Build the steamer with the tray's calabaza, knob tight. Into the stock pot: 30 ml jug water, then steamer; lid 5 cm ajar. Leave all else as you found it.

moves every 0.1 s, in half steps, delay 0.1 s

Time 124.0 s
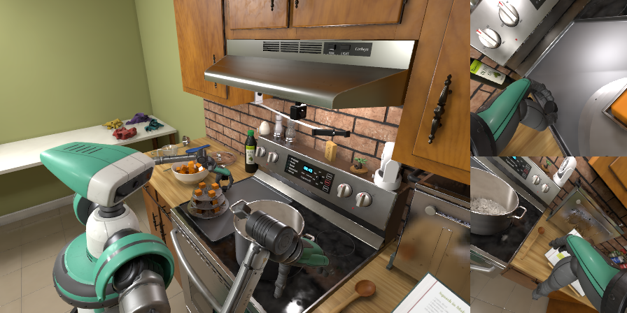C525 R530626356500600500582500557096t515488623i521606624m504606625r487607622l472604602e470643308 L479689558500600500406500466023t516472624i523434625m506433625r490460564l479460557e372643535

L499440498500474500500l501500498e504474500
L498428495500454500500i499508498r500500497l500500498e511466500
L495422489500442500500t501479494m500511496l500500498e514466498
L493422484500440500500t502477492i499510497m499513495r499500497l500500498e518466496
L489426472500440500500t502475491i498511496m499514494l500499498
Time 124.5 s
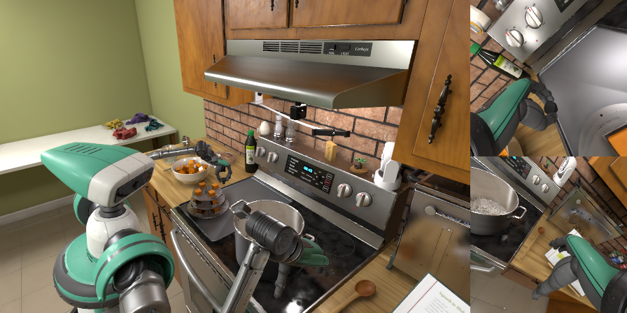C525 R530626356500600500582500557096t515488623i521606624m504606625r487607622l472604602e470643308 L478673556500600500422500437023t515472624i524435625m506433625r491460560l479460554e375635535

L485434463501438502500t502475491r500499498l500499498
L480444452501438502500i498511497m500514495r500499498
L476456443501438502500t501476492l500499499
L470472434501438502500
L470484428499438503500t501478493i499510497m500513495r500499499l500499499e539472489
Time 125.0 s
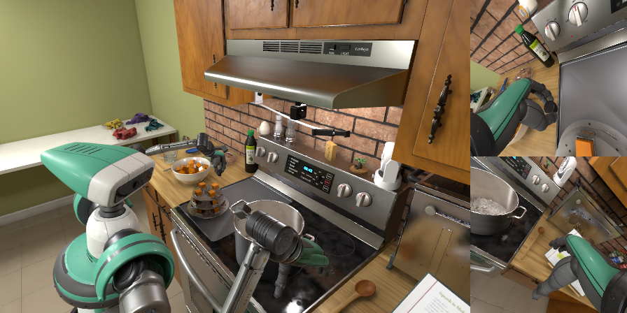C525 R530626356500600500582500557096t515488623i521606624m504606625r487607622l472604602e470643308 L473658545501600500466501406023t515472624i523435625m506433625r490459557l478459552e382629533

L469494426498438501500t501480493i499509497m500512495e538462483
L469498426499438503500t501482495i499508498m500511496r500498499e534448478
L469498426499440503500t501483495i499507498e533436472
L468504429499442503500e531432466
L475498445499454503500m500510496e522434466
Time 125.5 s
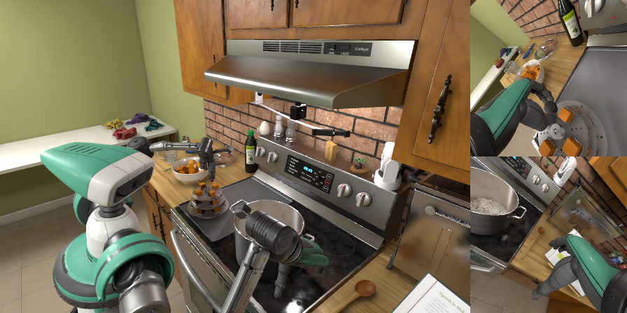C525 R530626356500600500582500557096t515488623i521606624m504606625r487607622l472604602e470643308 L465657527501600500520500402024t515472624i524435625m506433625r490457556l478458551e390616528

L481500463499468503500e514452474
L491500480496482502500t501482495e509476485
L497500493t500484495i499506498
Lt500487497i499504499m499508497
hold
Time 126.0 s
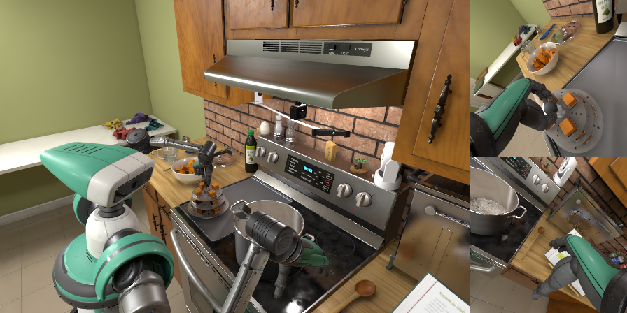C525 R530626356500600500582500557096t515488623i521606624m504606625r487607622l472604602e470643308 L462657520501600500540500408024t515473624i524435625m507433625r490457556l478458551e392609524

Li499505499m500509497
Lt501486496
hold
L496502502
L492506501e490490498
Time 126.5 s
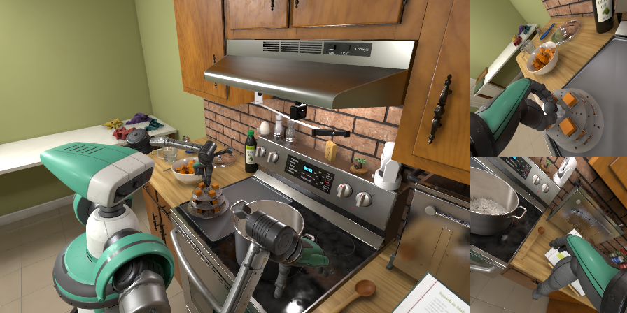C525 R530626356500600500582500557096t515488623i521606624m504606625r487607622l472604602e470643308 L462657520500600499540499408024t515473624i524435625m507433625r490457556l478458551e392609524

L492508501e491486495
L496508502e496488495
L498510501e498492496
L500508500e499490494
L500506500
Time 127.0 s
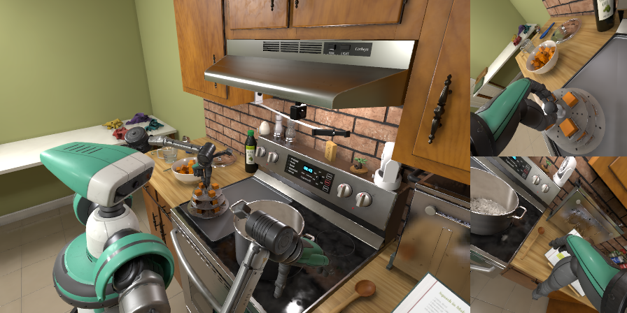C525 R530626356500600500582500557096t515488623i521606624m504606625r487607622l472604602e470643308 L461659520500600499540499408024t515473624i524435625m507433625r490457556l478458551e390606523

hold
hold
hold
L497504499
L500508500500508500500e494488496
L500506500500546500500e464486503
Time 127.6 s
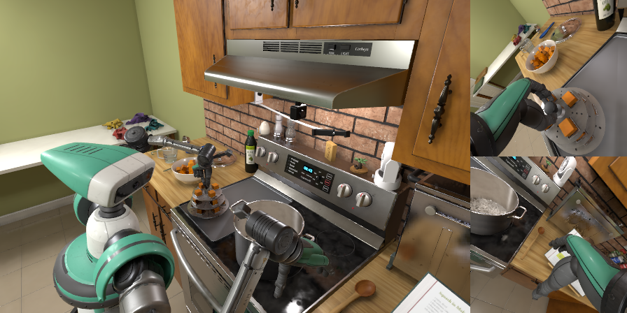C525 R530626356500600500582500557096t515488623i521606624m504606625r487607622l472604602e470643308 L461660520500600499539499408024t515473624i524435625m507433625r490457556l478458551e390605523

L500504500500588500500t500485496
L498504501500612500500
L498504501500618500500t500482495i499506498m499510496
L498504501500618500500t501480494i499507498m499511496
L498504501500618500500t501477493i499508498m500512496e402562522
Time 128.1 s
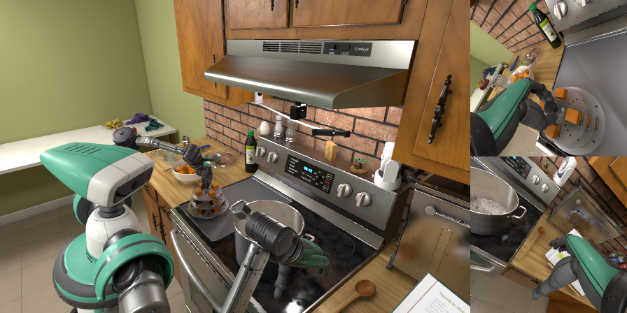C525 R530626356500600500582500557096t515488623i521606624m504606625r487607622l472604602e470643308 L461661520500600500459500409024t515473624i523435625m506434625r490457556l478458551e368613529

L498504501499618498500t501476492i499509497m500512495
L499504503499618498500
L499504503499614498500t501477492
L501504502499610498500e479528503
L502504504497606499500
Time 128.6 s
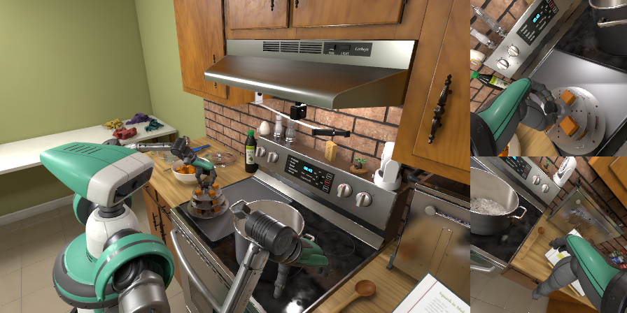C525 R530626356500600500582500557096t515488623i521606624m504606625r487607622l472604602e470643308 L461661520500600501401500487023t516473624i524435624m506434625r490457556l478458551e354625532

L502502504497606499500
L502504504497610499500
L503504503500614500500e569498508
L503504503500618500500
L503502501498618501500t499477493
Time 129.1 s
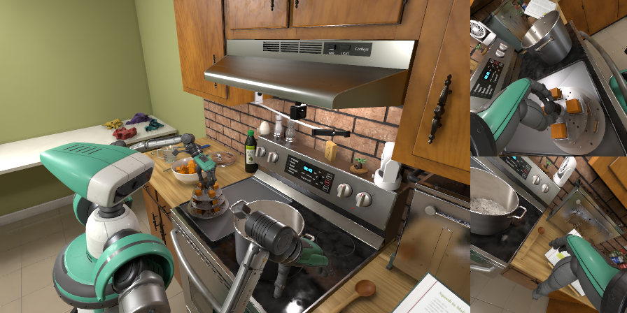C525 R530626356500600500582500557096t515488623i521606624m504606625r487607622l472604602e470643308 L460661520500600501433499574023t517472624i524435624m506434625r490457556l478458551e368626534

L503504501498618501500e610496492
L503504501498618501500
L503502501498608501500t498478493e599488477
L504504500499590503500
Re498498501 L504504498501576502500t497479493i499508498m500511496e563482474
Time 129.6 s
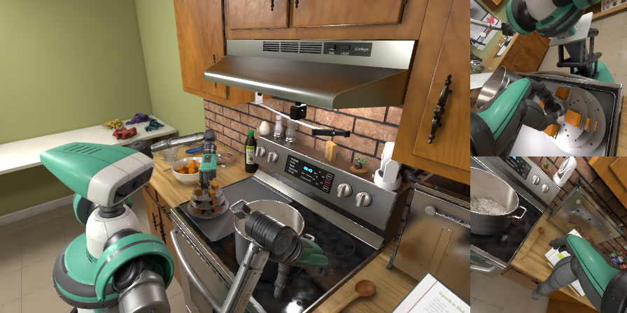C525 R530626356500600500582500557096t515488623i521606624m504606625r487607622l472604602e470643308 L460661520501600500526500597023t516472624i524435624m506434625r490457556l478458551e392624530

L504504498501572502500e552452464
L503504497501574502500e549416447
L503504497501576502500e547408435
L502504499498568501500e538426439
L500502500498540501500
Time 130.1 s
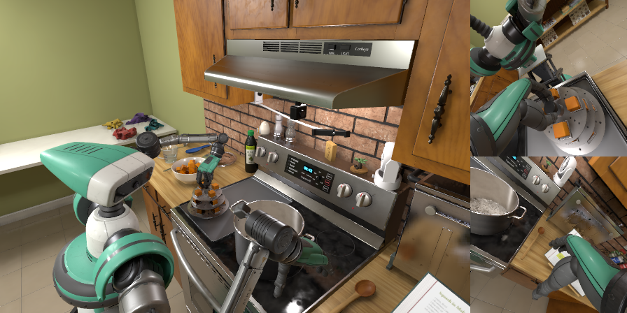C525 R530626356500600500582500557096t515488623i521606624m504606625r487607622l472604602e470643308 L461661520501600500579499561023t516472624i524435624m506434625r490457556l478458551e403607517

hold
hold
hold
L501504497
Lt501480494
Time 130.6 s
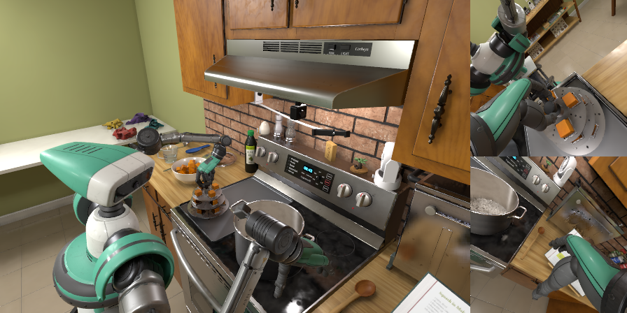C525 R530626356500600500582500557096t515488623i521606624m504606625r487607622l472604602e470643308 L461661520500600500585500552023t514472624i524435624m506433625r490457556l478458551e404606516

L501502497t500487497i499505499m500508498
L501500497t500497500i500501500m500502500e504494494
L501498497t500501500i500499500m500499500e503492492
Li500498500m500499500
L502498499500488500500t499501500i500498500m500498500
L502498499500446500500t499502500i500498500m500497500e475530533
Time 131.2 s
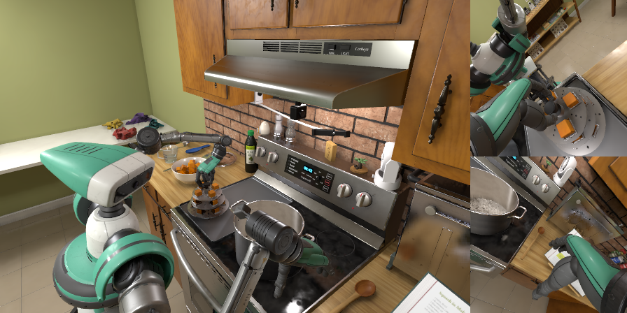C525 R530626356500600500582500557096t515488623i521606624m504606625r487607622l472604602e470643308 L461661520500600500585500552027t515475624i524433625m507432625r490457556l478458551e404605515

L500500500500406500500t500507500i500493500m500493500r500501502l500501501e449550558
L496500502500386500500i499491500r500503503l501503503e425556567
L496498502500382500500i499494500r500502506l500501504e407546557
L498498501500382500500t501502500r500501504l500501503e401540547
L497498499500382500500i500501500l500499504
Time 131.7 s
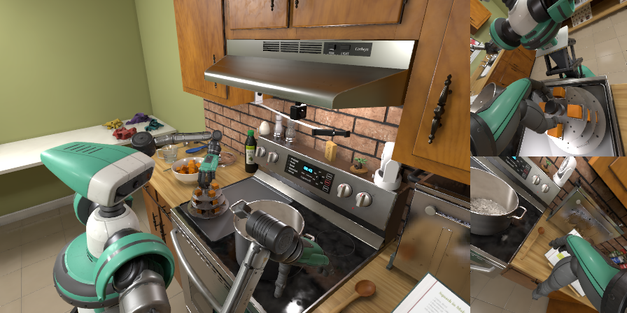C525 R530626356500600500582500557096t515488623i521606624m504606625r487607622l472604602e470643308 L461661520500600501516499599042t514481624i524424625m507425625r490460560l478460554e386617529

L499496498499382498500r500500502l501501504
L499498498499382498500l501501504
L500498500499382498500r500500502
L500498500501384497500r500500502e406500492
L499498498501388497500r500500502
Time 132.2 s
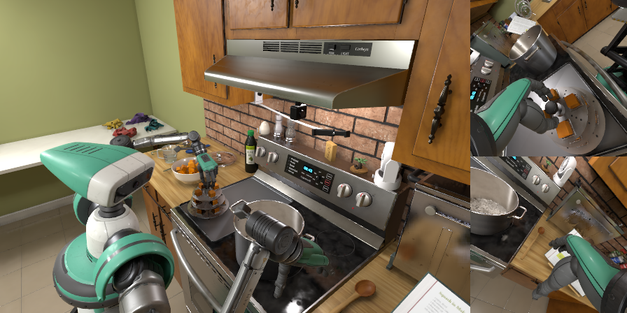C525 R530626356500600500582500557096t515488623i521606624m504606625r487607622l472604602e470643308 L461661520499600500423499564042t515482624i524425625m507424625r490460564l479461559e360619531

L499498498501394497500r500500502
L499498498501400497500e468498492
L502498499501402497500e491504500
L502500499502398499500
L501500502502392499500
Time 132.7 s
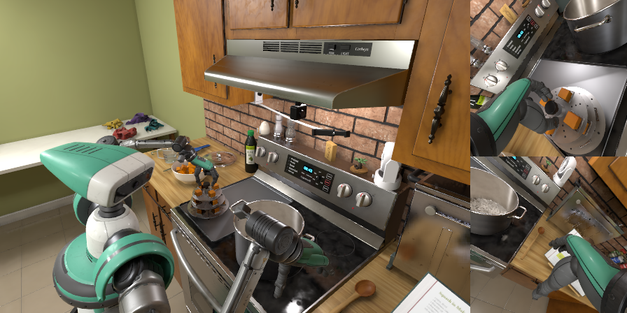C525 R530626356500600500582500557096t515488623i521606624m504606625r487607622l472604602e470643308 L461660520500600499401500487042t515482624i524425625m507424625r490460566l479461560e353619530

L501498502502388499500e559462495
L502498499502386499500
L502500499501384502500
L503498501503382501500e607440469
L500500500502382504500e608442458
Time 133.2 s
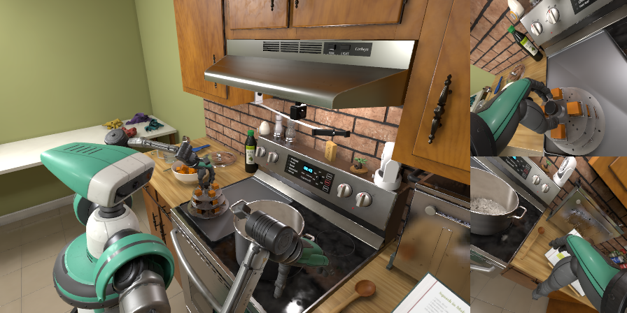C525 R530626356500600500582500557096t515488623i521606624m504606625r487607622l472604602e470643308 L461661520501600499466499406042t515482624i524425625m507424625r490460566l479461560e374606526

L500498500502382504500
L500498500501382502500e597478458
L500500500501382502500e587480454
L498500501502382504500e576484455
L498498501502382504500e568490456
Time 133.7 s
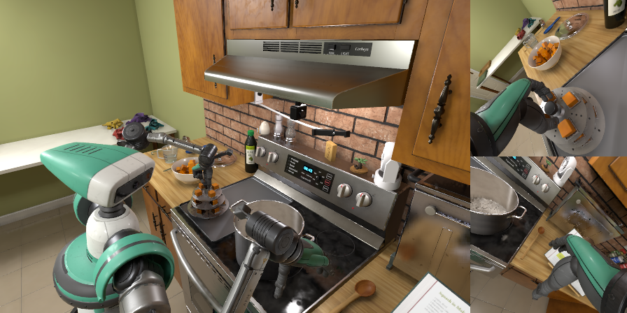C525 R530626356500600500582500557096t515488623i521606624m504606625r487607622l472604602e470643308 L461661520501600499556499417042t515482624i524425625m507424625r490460566l479461560e393600517

L500498500501404502500e550498469
L502498499500450500500
L500498500500486500500
hold
hold
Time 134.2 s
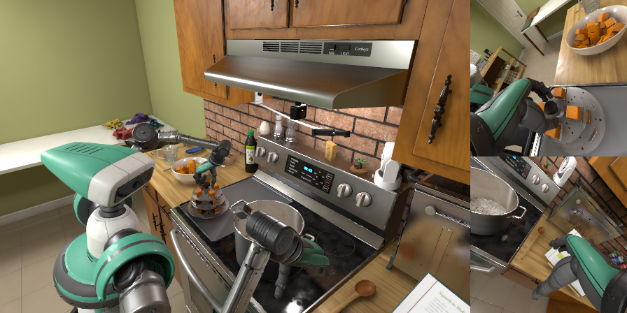C525 R530626356500600500582500557096t515488623i521606624m504606625r487607622l472604602e470643308 L461660520500600500595500468042t515482624i524425625m507424625r490460566l479461560e403599511

hold
hold
L496496500t500495500i500504501m500505500
L494494501t500489500i500509501m500511500
L496496500t500496500i500501500m500502500
L500502500t501486497i499506498m499506498r500500498l500499498
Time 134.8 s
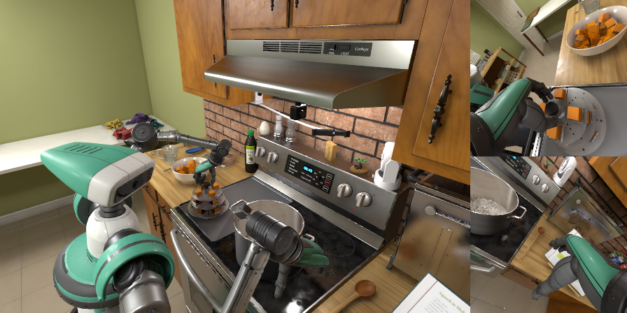C525 R530626356500600500582500557096t515488623i521606624m504606625r487607622l472604602e470643308 L460660520500600500594500467030t515476625i524431626m507432626r490460566l479461560e402598511

Lt502476493i499510497m499509496r500500497l500500497
L498502501t503470489i498514496m499513495l501500497
L496502502t503474490r500500497l501500497
L496506502498506501500t503473490i498513496m500513495r500500497
L498506501498544501500l500500498
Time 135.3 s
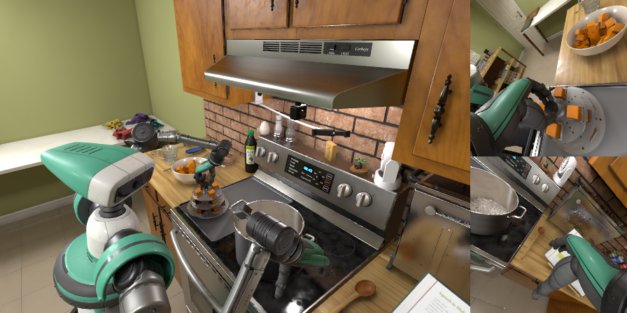C525 R530626356500600500582500557096t515488623i521606624m504606625r487607622l472604602e470643308 L461660520500600500594500467023t515471623i523433624m505434624r491460562l479461556e403599511

L498506501500588500500r499500497l500500498e460482509
L496506502500612500500t502473490l500500498
L496506502500618500500e427486522
L499506503500618500500t501474491i499512497m500511496r500499498l500499498
L498506501500618500500e406528549
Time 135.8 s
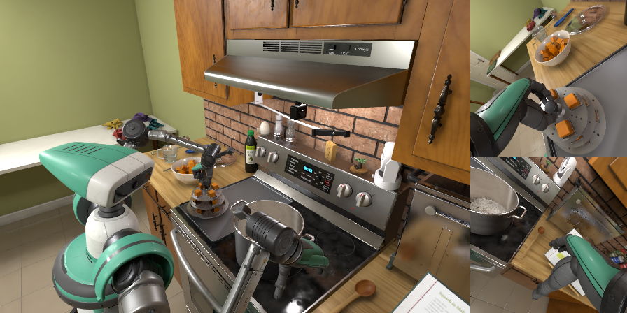C525 R530626356500600500582500557096t515488623i521606624m504606625r487607622l472604602e470643308 L460660520500600500541500409023t517471624i523434624m506434624r490460558l479460553e387595516

L498506501500620500500t500475491l500499499e402562564
L499506503500620500500t500476492i498511497r500499499l500499499
L499506503500618500500t500478492m500510496
L501506502500616500500m500510497r500498499
L501506502500616500500t500478493i499510498m500509497l500499500
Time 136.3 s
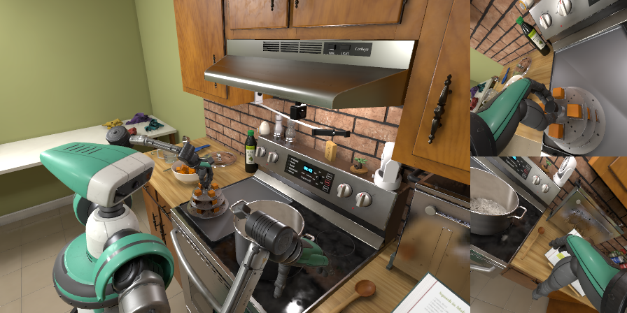C525 R530626356500600500582500557096t515488623i521606624m504606625r487607622l472604602e470643308 L460660520499600500442500419023t516471624i523434625m506434624r490459556l478459551e363612529

L500506500499614498500
L500506500499612498500e453552508
L500506500499610498500t501479493i499509497
L501506502499608498500t501480494m500509497
L501506502498608501500t501481494
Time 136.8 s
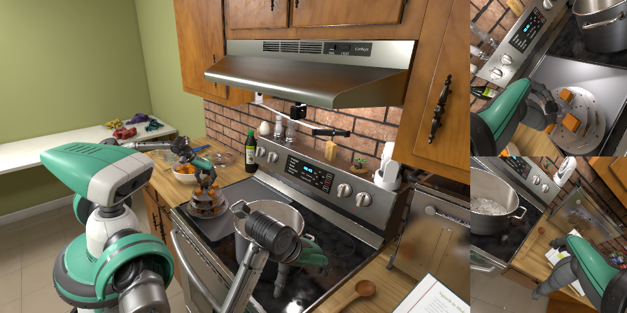C525 R530626356500600500582500557096t515488623i521606624m504606625r487607622l472604602e470643308 L460660520500600501400500494023t515472624i524434625m506434624r490457556l478458551e353623531

L501506502498610501500t501480494
L502506499498614501500t501479493
L502506499497618499500t501478492i498510497m500510496
L502506499497618499500t501477492
L502506499498618501500e609494493
